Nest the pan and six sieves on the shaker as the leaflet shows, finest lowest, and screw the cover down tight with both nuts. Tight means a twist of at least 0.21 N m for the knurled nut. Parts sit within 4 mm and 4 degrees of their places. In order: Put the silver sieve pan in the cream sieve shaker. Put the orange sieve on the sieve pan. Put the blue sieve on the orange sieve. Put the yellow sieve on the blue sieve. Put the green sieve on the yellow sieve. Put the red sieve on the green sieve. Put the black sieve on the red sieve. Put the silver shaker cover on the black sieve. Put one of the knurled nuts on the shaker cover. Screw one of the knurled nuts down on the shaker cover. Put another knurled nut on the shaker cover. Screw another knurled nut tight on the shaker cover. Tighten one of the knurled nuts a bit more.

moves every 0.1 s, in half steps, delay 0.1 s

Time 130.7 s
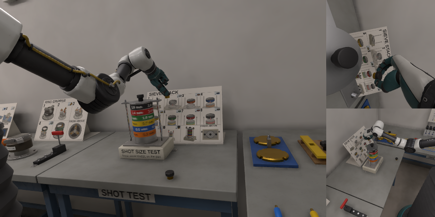C510 R498525501555583504493500600022t516529624i524566625m507566625r490543556l478541551e447510406

hold
hold
hold
hold
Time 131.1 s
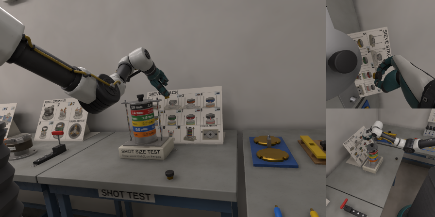C510 R498525501556583504493500600022t516529624i524566625m507566625r490543556l478541551e448510406

hold
hold
R496494498500498500500
R488492495500490500500
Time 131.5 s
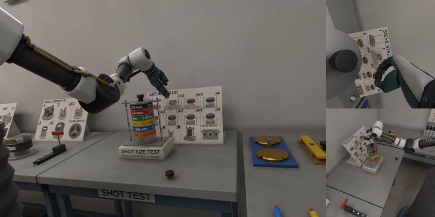C510 R498525501556583504493500600022t516529624i524566625m507566625r490543556l478541551e447510406

R480488495500482498500
R470484497500474498500
R464480498500468500500
R460482496500464502500
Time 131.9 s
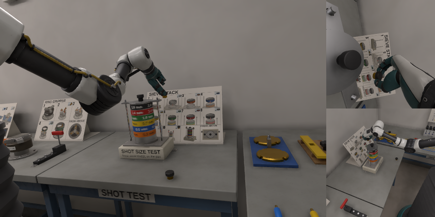C510 R494524502555583510481500598022t516529624i524566625m507566625r490543556l478541551e449511404

R460480496500462502500
R460482496500462500500
R460480496502462500500
R460482494500462500500
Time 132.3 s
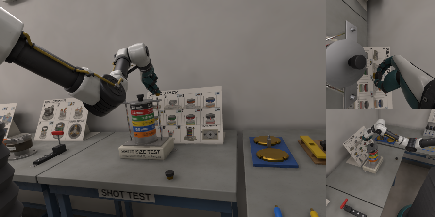C510 R486521502551583524456500590022t516529624i524566625m507566625r490543556l478541551e453511400

R460482494500462502500
R460484494500462502500
R460484492500462500500
R460484492500462500500
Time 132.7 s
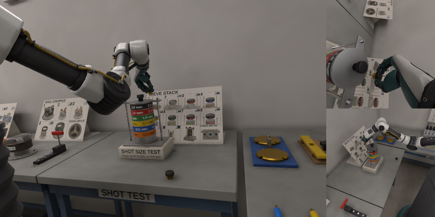C510 R478518502542583537433500574022t516529624i524566625m507566625r490543556l478541551e457510398

R460484490500462502500
R460486490500462502500
R463488488500462500500
R463490488500462500500
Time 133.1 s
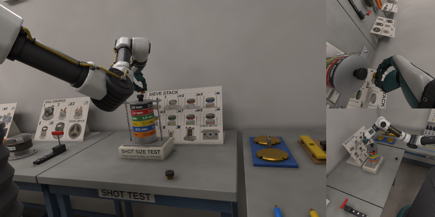C510 R469516501530583547415500553022t516529624i524566625m507566625r490543556l478541551e460508397

R465492486500462502500t503529489m499487495
R465492486500462502500
R467494486500462500500
R467496486500462500500
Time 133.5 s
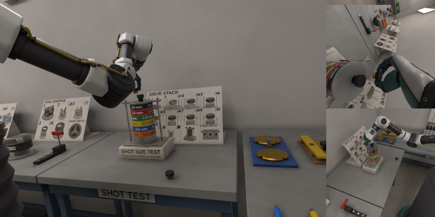C510 R462515499516583554404500528022t516529624i524566625m506566625r490543556l478541551e461505398

R467498486500462500500
R469502487500462500500
R473504487500462500500
R478506489498466500500
